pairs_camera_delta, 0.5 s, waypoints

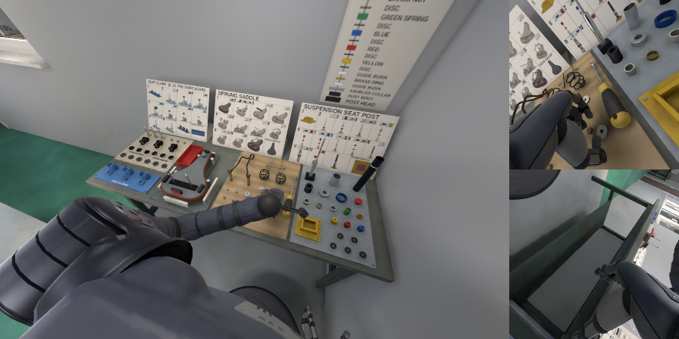R 233 501 552, 52 -41 75, -86 -21 47, 96, tips 15 -12 123, 21 106 124, 4 106 125, -13 107 122, -28 104 102. L 88 160 702, 0 66 75, -30 72 -63, 18, tips 16 -24 106, 17 -70 108, 6 -43 74, -10 -40 66, -22 -39 60. Head 32 49. Camera 1447, 0 -66 -75

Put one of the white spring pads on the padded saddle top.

R: position x=+0 y=+0 z=+0 thumb thumb_x=+0 thumb_y=+0 thumb_z=+0 ring ring_x=+0 ring_y=+0 ring_z=+0 | L: position x=-1 y=+18 z=+20 thumb thumb_x=+0 thumb_y=+0 thumb_z=+0 index index_x=+0 index_y=+0 index_z=+0 middle middle_x=+0 middle_y=+0 middle_z=-1 ring ring_x=+0 ring_y=+0 ring_z=+0 little little_x=+1 little_y=+0 little_z=+1
